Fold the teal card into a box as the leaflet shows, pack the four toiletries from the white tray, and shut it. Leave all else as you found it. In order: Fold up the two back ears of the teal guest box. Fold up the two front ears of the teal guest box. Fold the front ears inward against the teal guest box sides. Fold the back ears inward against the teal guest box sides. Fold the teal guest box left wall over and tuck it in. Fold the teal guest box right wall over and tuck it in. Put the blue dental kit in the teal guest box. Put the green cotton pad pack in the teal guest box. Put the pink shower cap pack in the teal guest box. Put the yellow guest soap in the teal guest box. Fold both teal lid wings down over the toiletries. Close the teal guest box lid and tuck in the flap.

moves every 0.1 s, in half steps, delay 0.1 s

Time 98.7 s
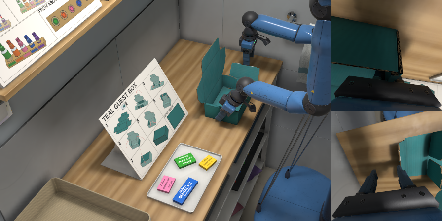C542 R586814683504600508458509410055e653754640 L543829599458589520457500409013e620754532

R519548545495500503500
R510558524493500503500
R503560507491500505500
R497550495489500506500
R492522487489500506500
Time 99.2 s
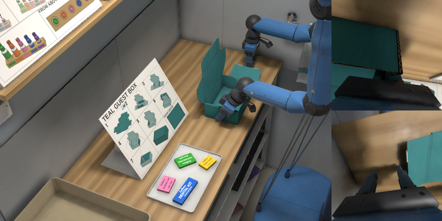C542 R590828693501600501458501409055e651754644 L543829599458589520457500410013e620754532

R489494478489500504500
R486480470487500506500
R481474463483500507500
R474464445476500510500
R467456428472500512500
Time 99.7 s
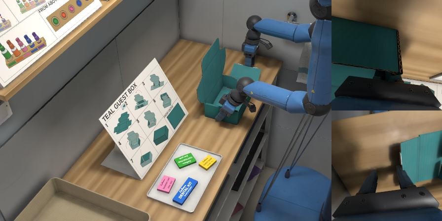C542 R587827687495599488458487410054e651753644 L543829599458589520457500410013e620754532

R470458433472500512500
R474460447472500514500
R475466450472500512500
R474470447474500510500
R472476443478500509500
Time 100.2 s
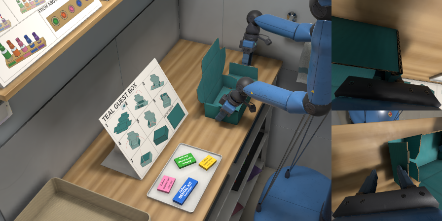C542 R580816671483592464461460417055e652754643 L543829599458589520457500409013e620754532

R471482439485502508500
R467488440492504511500
R464494444500506514500
R465502452502510516500
R470510459502510516500
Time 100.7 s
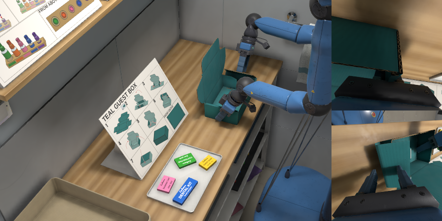C542 R573812657475585454464448423055e654754640 L543829599458589520458500409013e620754532

R470512461508510515500
R470512461513510510500
R480508475509506505500
hold
R498502500
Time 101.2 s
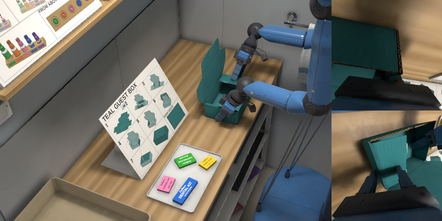C542 R565814646461584463463449422055e660755636 L542829599458589520458500409013e620754532

hold
R498502500502500500500
R494506499515502496500
R490512496530504492500
R492516497535504493500
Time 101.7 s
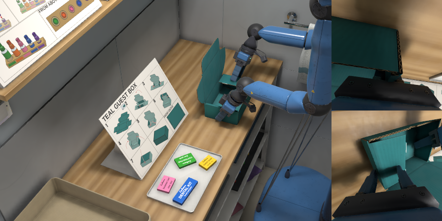C542 R564814646462587470462456419055e661755635 L542829599458589520458500409013e620754532

R495518495537504494500
R497522495537502496500
R498526498535502497500
R498530500533502497500
R500530502533502499500
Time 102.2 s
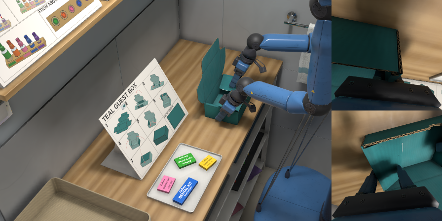C542 R564820645465594503458487410055e663755635 L543829599458589520458500409013e620754532

R504532515525502508500
R510536526516500515497
R510528526510500514500
R509518518507500509500
R504510511503500505500
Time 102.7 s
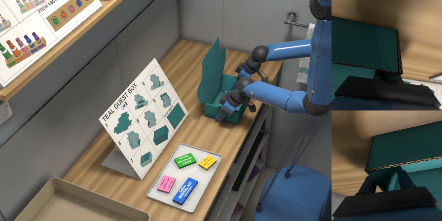C542 R565827649458588520457500410055e667755635 L543829599458589520458500409013e620754532

hold
hold
hold
hold
R498500502504500499460
R497500504509500497460
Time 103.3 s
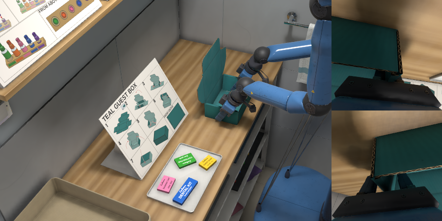C542 R566828650457588521457500410053e668754635 L543829599458589520457500410013e620754532

R499500504511500496460
R499502504511500494500
R501504506509500495460
R504504511505500497469
hold
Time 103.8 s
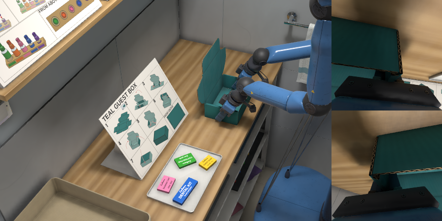C542 R566827650459587526458507410016e667755635 L542829599458589519458499409013e620754532

hold
hold
R499506504507502497500
hold
hold
R501512504507502497507
